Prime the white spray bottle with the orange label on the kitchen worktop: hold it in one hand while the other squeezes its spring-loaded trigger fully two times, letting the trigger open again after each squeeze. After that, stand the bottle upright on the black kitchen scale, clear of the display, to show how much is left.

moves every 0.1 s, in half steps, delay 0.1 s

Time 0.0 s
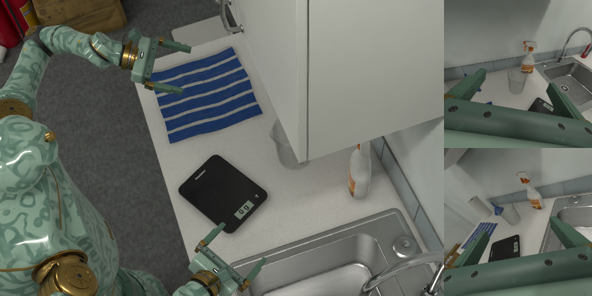C558 R477842392555531578573527437110e411809288 L444824503594532488482514403110e337835547

hold
R509502507
R524508519502502496500
R542516536503506494500 L500500500
R558522548505508491500
R569526559505508487500
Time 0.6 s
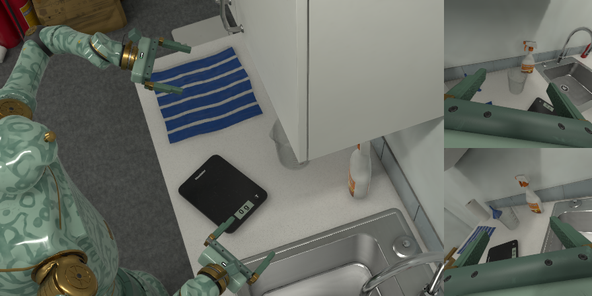C558 R484845397558528577572526436110e418817290 L443824503594533488482514403110e337835547

R574528566504510485500
R572530569503514488500
R570530569501514490500
R570532571497514490500e558570586
R568534573493514493500
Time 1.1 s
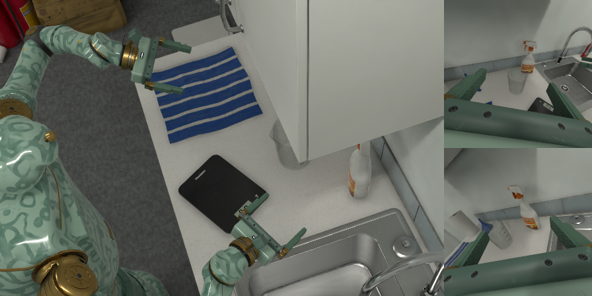C558 R504853416568520571568520429110e438842307 L444824503594533488483514403110e337835547

R565534575492514497500
R563536576490516499500
R556534572490514501500
R549530565490510503500
R538524550492508503500
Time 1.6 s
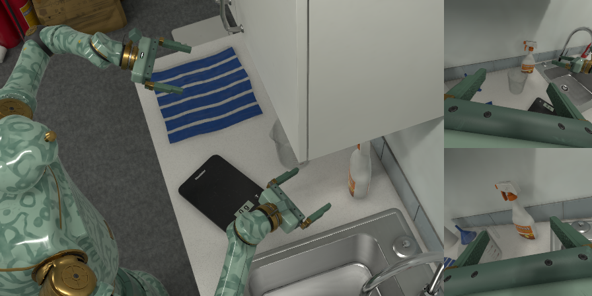C558 R521863437576525560559513420110e450854334 L444824503594533488483514403110e337835547

R524518536494506501500
R512510519
R505502506
hold
hold
hold
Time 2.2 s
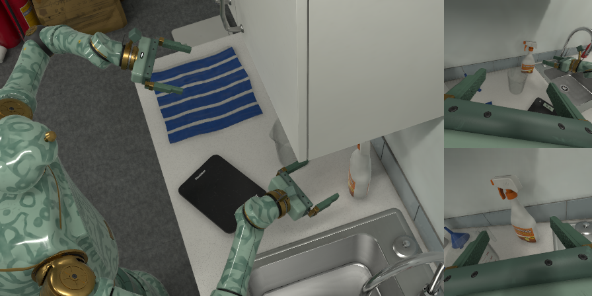C558 R526867443578527556556510418110e453856346 L444824503594533488482514403110e337835547

hold
hold
R500498498
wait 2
R498498500
R498496500
hold
Re504504500 L498496500e504506502
Re508510499 Le508510503
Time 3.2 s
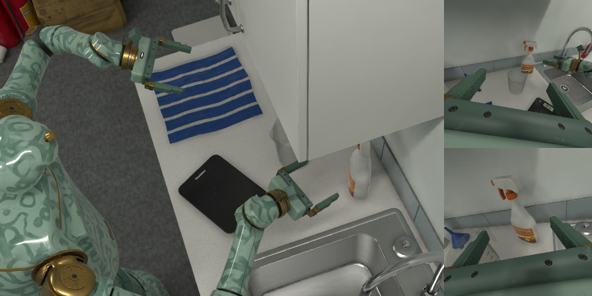C558 R526866443578527556556510418110e453855346 L444824503594533488482514403110e337835547

Re508512499 Le510512503
Re510512499 Le512512503
R500496498e510514499 Le513514505
Re512518499 L498498498e515518504
R500496498e514520498 L500496498e519518504
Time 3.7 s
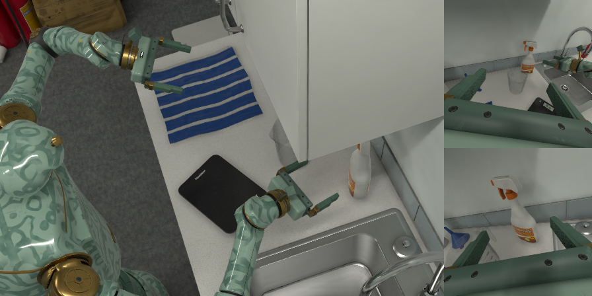C558 R526866443578527556556510418110e456859346 L443824503594533488482514403110e340838548

R500496500e514522500 Le521520504
Re514522500 Le519520504
Re514522500 Le519520504
Re514522500 Le519520504
Re514522500 L498498498e519520504
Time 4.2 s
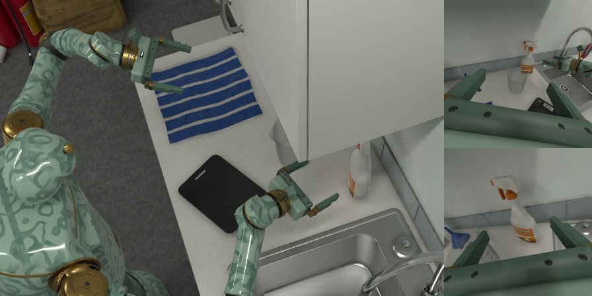C558 R526866443578527556556510418110e459865345 L444824503594533488483514403110e345844549

Re516522502 Le521520504
Re516524502 Le523520504
Re517524504 Le523520504
Re517522504 Le523518504
Re517522504 Le523518504
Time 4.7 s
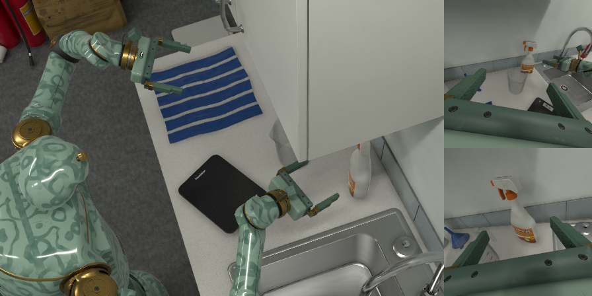C558 R526866443578527556556510418110e463871346 L444824503594533488483514403110e351849551

Re517524504 Le523518504
R500500500e517524506 Le523518504
Re517522506 L498500500e520516502
Re513516505 Le516514502
Re509512505 Le512510501
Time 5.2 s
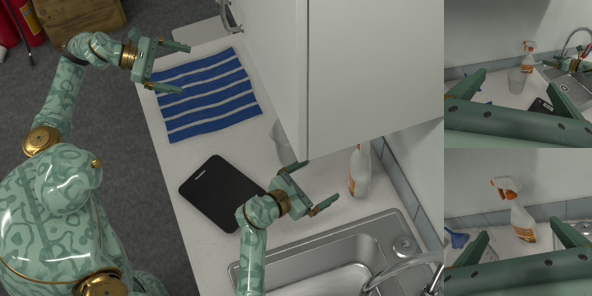C558 R526866443578527556556510418110e468878347 L443824503594533488483515403110e357854551

R498500498e506510503 L500500498e508506501
Re504508504 Le504506502
hold
hold
L498500498
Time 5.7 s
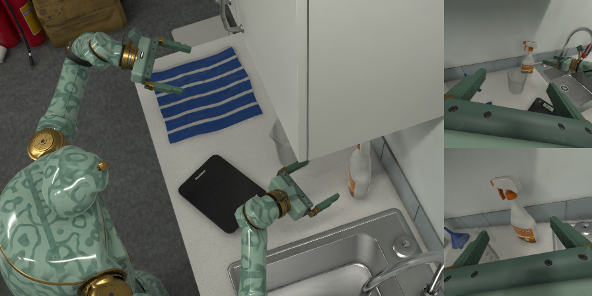C558 R526866443578527556556510418110e470880347 L444824503594533488483515403110e360855551

hold
hold
hold
R507510511498504500500
R519522524496508498500
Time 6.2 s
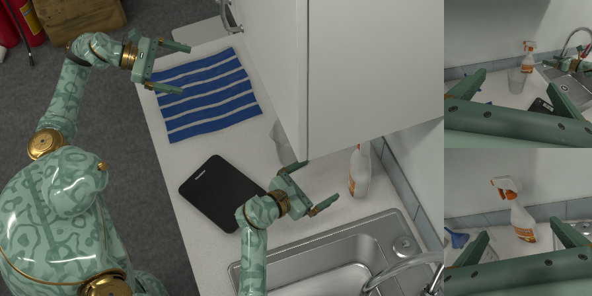C558 R526866443578527556556510418110e470880347 L444824503594533488483515403110e360855551

R530534537494512497500
R537542544491516495500
R535544546491518495500
R533540543493516495500
R524530534496510496500
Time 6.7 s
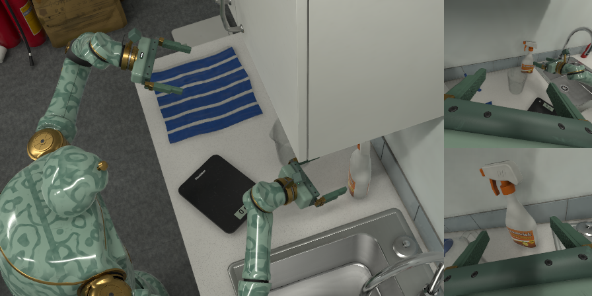C558 R534876453585528545546503411110e471884362 L444824503594533488483515403110e360855551

R514520521498506498500
R507510509
hold
hold
hold
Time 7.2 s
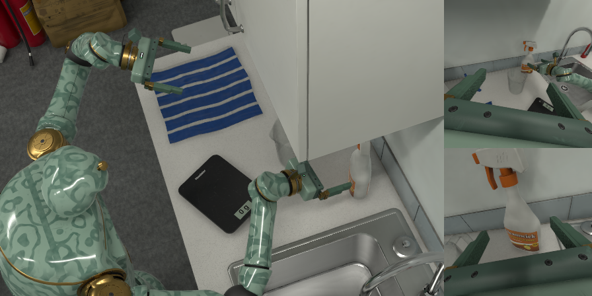C558 R538881459588528539541500409110e470885370 L444824503594533488483515403110e360855551

R513508505
R529520511
R536530514
R536536514
R536540514
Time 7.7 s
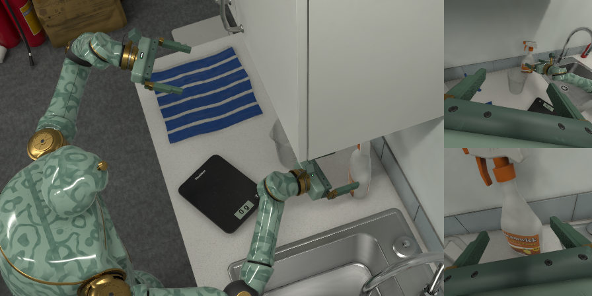C558 R545886461588528539541500409110e470885373 L444824503594533488483515403110e359855551

R534542516
R532544515
R532544513
R530546513
R528546513
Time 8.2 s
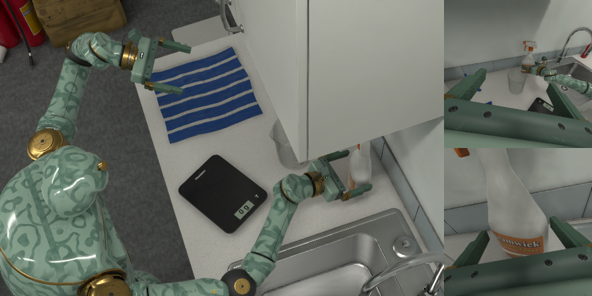C558 R554898465588528539541500409110e469887381 L444824503594533488483515403110e360855551

R523538510
R515526506
R506514503498500500500
hold
hold
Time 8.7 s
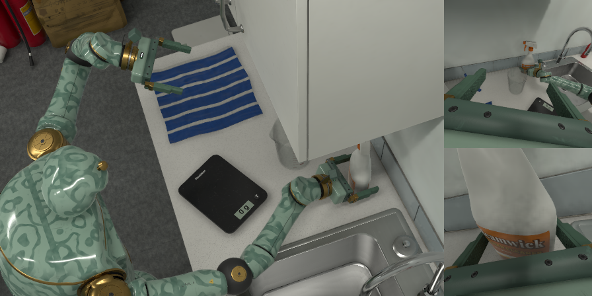C558 R559906468588528539541500409110e466887389 L444824503594533488483515403110e360855551

R500498498500500500495
hold
hold
R498500500500500500495
hold
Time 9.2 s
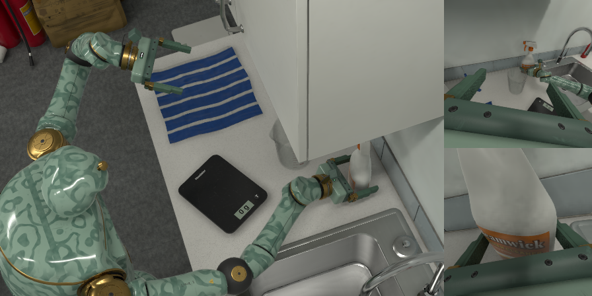C558 R559906468588528539541500409100e466887389 L444824503594533488483515403110e360855551

R500498500500500500495
hold
R500498498500502500495
hold
hold
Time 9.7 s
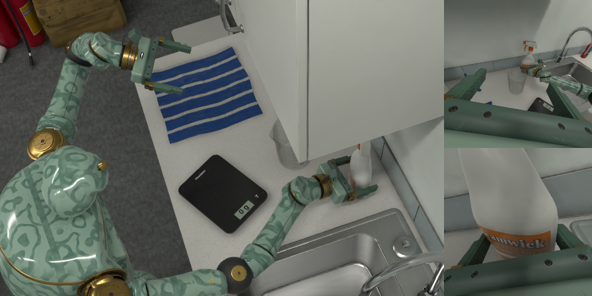C558 R559906468588528538540500408098e466887389 L444824503594533488483515403110e359855551

R498498500
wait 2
R490480497 L511504487498498502478
R481460492 L527508473498494504500
R468438485502498498500 L543512455499490508500
R454426481502494498500 L552516442497484510500
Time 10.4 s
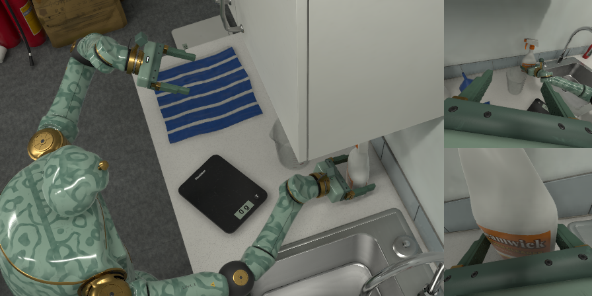C558 R557902467588529538540500408098e467887386 L448826499593535491485513402088e364854550

R439428478502488500500 L559520433495480513500
R429438478502482500500 L563522429496478515500
R419454477500478498500 L560524427496476517500
R413462475500476498500 L558524425494474517500
R407472478502476500500 L556522423494474517500
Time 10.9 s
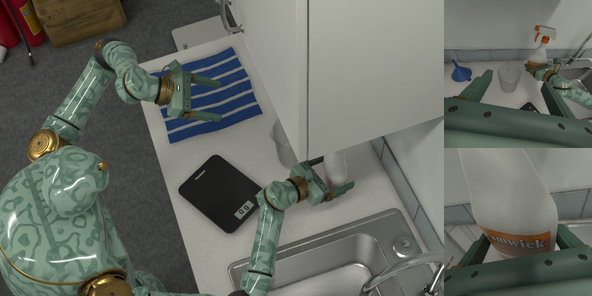C558 R538888461581528551553499415098e470887367 L466832481588548508504508400088e386840536

R403482478502476500500 L556522421494474517500
R401490481500474500500 L554522420496476517500
R402494485500476500500 L550522420496478515500
R408496488500480500500 L544520425495482511500
R419496493500484500500 L537518434495486509500
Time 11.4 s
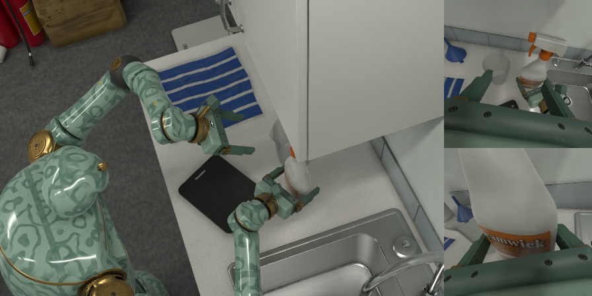C558 R512886455568528568571500429098e468887349 L482839459576561524526506404088e404828509

R441498496500488500500 L527512451497490506500
R462496498 L517506468
R480494500 L506502485498498500500
R492492501502498500500
hold
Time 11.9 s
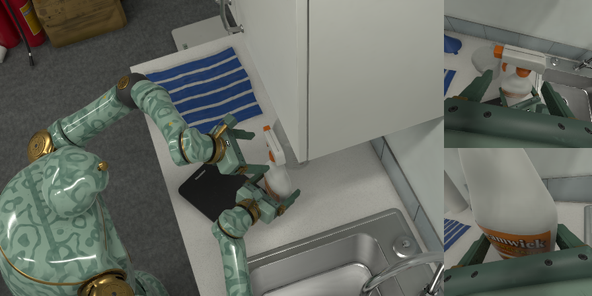C558 R501887454563528572575500434098e467888344 L487841450571564528533505406088e410826492

R498494498
hold
hold
R496494500 L496498498
R494494501 L494496499
hold
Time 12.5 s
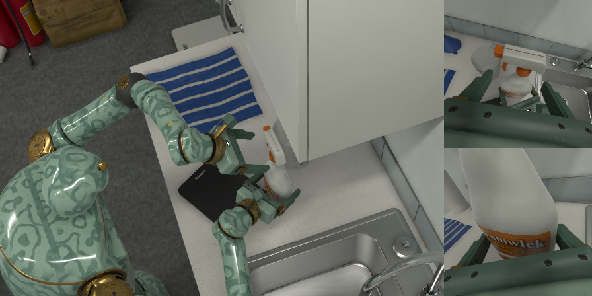C558 R501887454563528573576500435098e467888344 L487841450571564528533505406088e410826493

hold
hold
L509510505502500500500
L517520510504500500500
L523526512
L528528513
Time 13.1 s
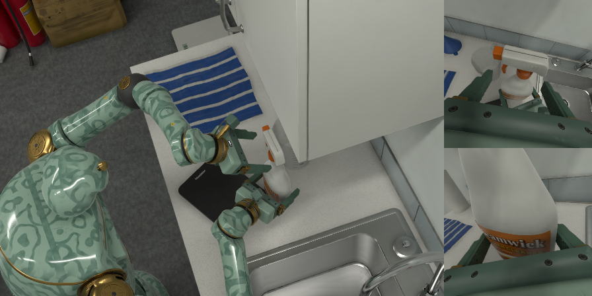C558 R500887455562528573576500435098e467888344 L489843451571564529533506406088e411828493

L530528513
L530526513
L523522512
L517516508
L508508503
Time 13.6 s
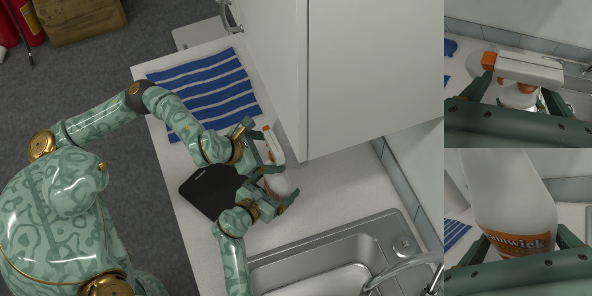C558 R500887455562528573576500435098e467888344 L498851455571564529533507406088e414835493

hold
hold
L496498498500500500460
L496498500500500500460
L498498500500500500460
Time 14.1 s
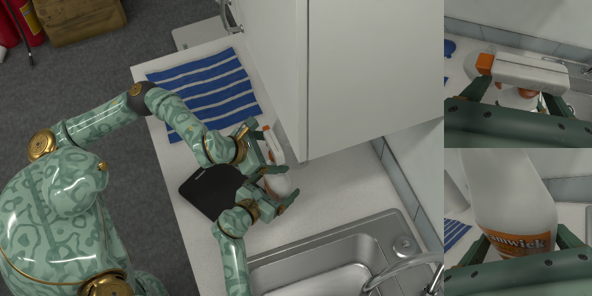C558 R500887455563528573576500435098e467888344 L499852455571564529532507406085e414836493

L498496502502500500485
L496496502
hold
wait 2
L496498504502500502535
hold
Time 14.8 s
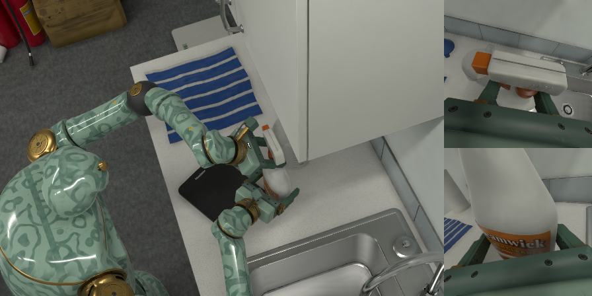C558 R500887455562528573576500435098e467888344 L499853455572564528532505405053e414836493

R498494500500500498500 L496498498
hold
L498498498502500500500
hold
L498498500500500500460
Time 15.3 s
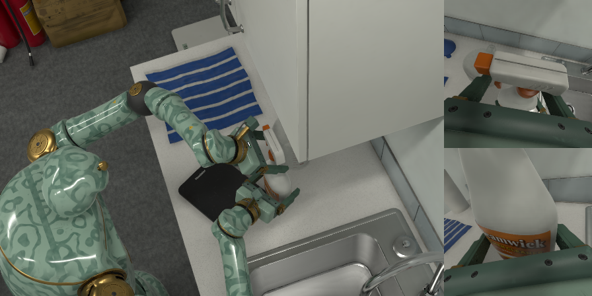C558 R500887455563528573576500435098e467888344 L499852455571564529532507406088e414836493

L496496500500500500460
R496496498 L496498498500500500476
hold
hold
hold
L496496502502500500533
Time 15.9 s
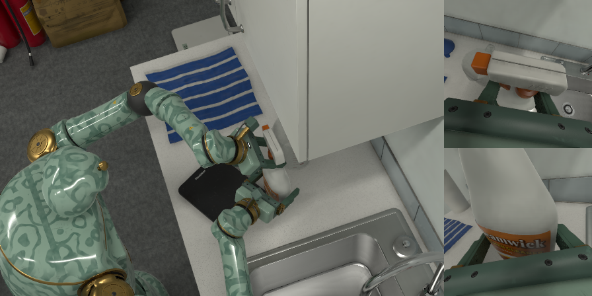C558 R500887455563528573576500435098e467888344 L499853455571564528532506405053e414836493

hold
hold
hold
L490492497
L477480492
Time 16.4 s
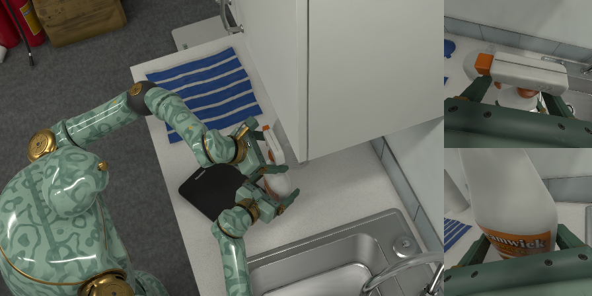C558 R500887455563528573576500435098e467888344 L499852455571564529532507405086e414836493

L462464484
L447452478
R493496507500496500500 L443446474500500500524
R483500526500490500500 L444440470
R464502540502480498500 L455444471
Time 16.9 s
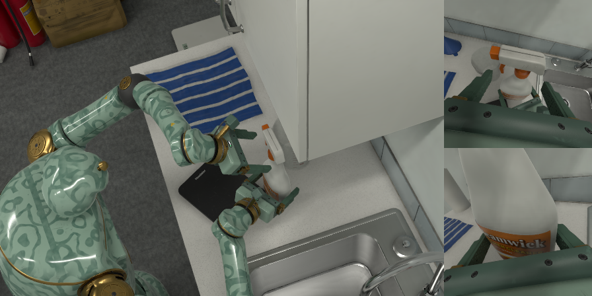C558 R500887456561529574577500436098e467888345 L487841450572564529532507405104e411828493

R441504545502472498500 L469454475
R422508541500466500500 L481462478
R411508532500464500500 L486466479
R406508522500464500500 L486468481
R405510514500464500500 L488470481
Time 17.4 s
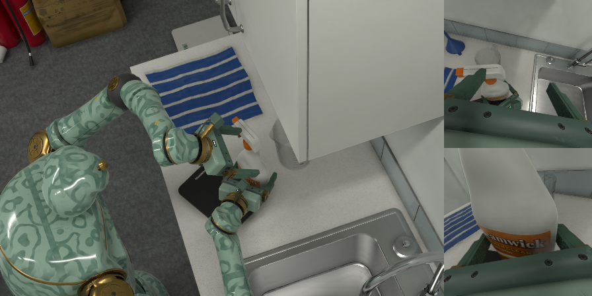C558 R481890467538528588592499461098e468888348 L481830444571564529532507406110e407819487

R405512510500464500500 L488470479
R406512506500464500500 L488468481
R416514503500468500500 L486468479
R434516499500476502500 L486468481500500500500
R456518499500484502500 L488474483
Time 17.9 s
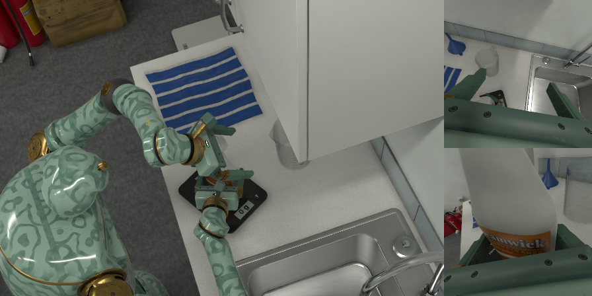C558 R458895470508529595600498492098e468887347 L478821438571564529532507406110e404815480

R478520498 L491482489
R492520499
R498520498
R498514498 L498498498
hold
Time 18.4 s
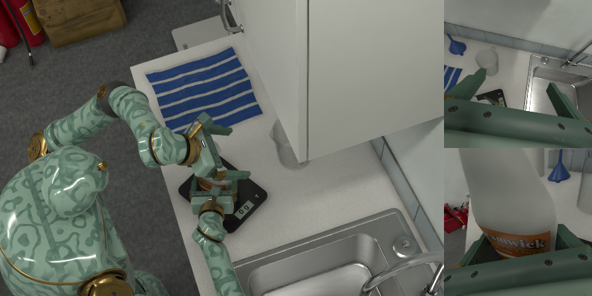C558 R454902470504529596600499496098e467890347 L477818437571564529532507406110e403813477

hold
hold
hold
R498500500500498500512
hold
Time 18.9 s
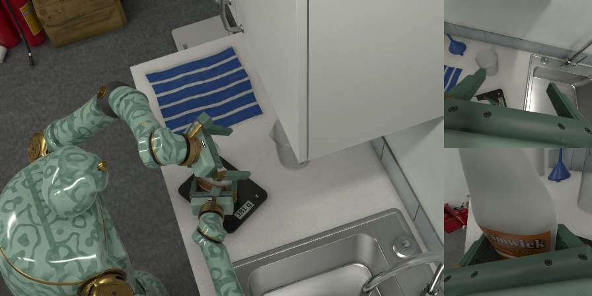C558 R453902470503529596600499497099e466891346 L477818436571564529532507406110e403813477

hold
hold
R499496492
R500488478 L498498500
R498478460
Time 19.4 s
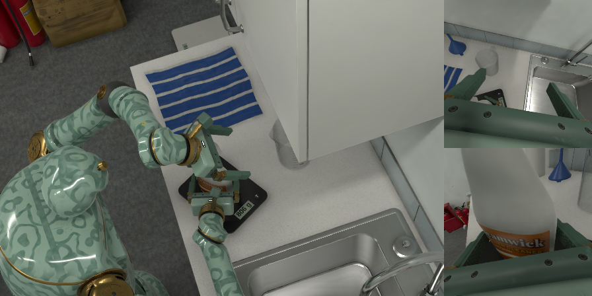C558 R453901468503529596600499497110e466890346 L476818437571564529532507406110e403813477

R496470446
R497464436
R496460428
R496462430500500500500
R497466438e467464435
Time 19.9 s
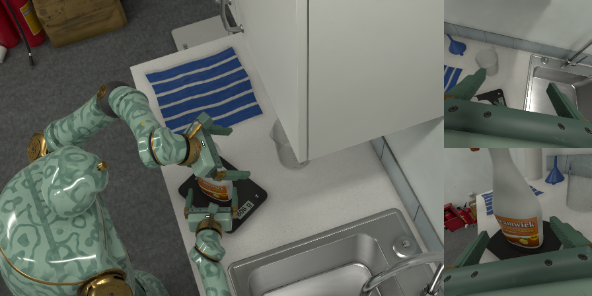C558 R453892452503529596600499497110e463880330 L476818437571564529532507406110e403813477

R497474452e470472449
R499482468
R500488482
hold
R500498500
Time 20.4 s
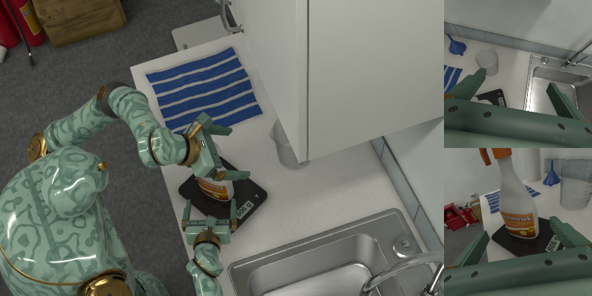C558 R453887442503529596600499497110e456872317 L476818436571564529532507406110e403813477

hold
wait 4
R498500498
hold
R500500500
hold
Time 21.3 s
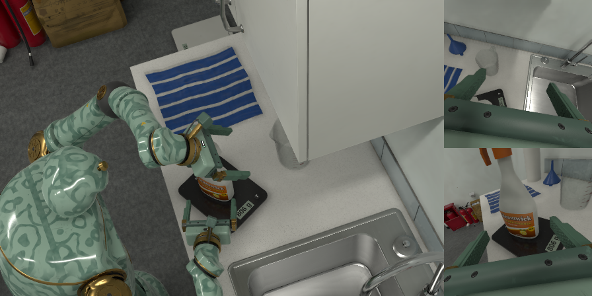C558 R453887442503529596600499497110e456872317 L476818436571564529532507406110e403813477

hold
hold
hold
hold
hold
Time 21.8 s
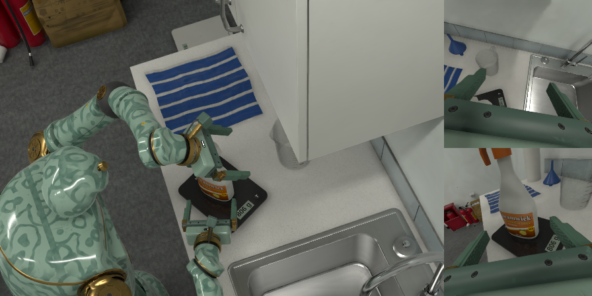C558 R453887442503529596600499497110e456872317 L476818436571564529532507406110e403813477

hold
hold
hold
hold
hold
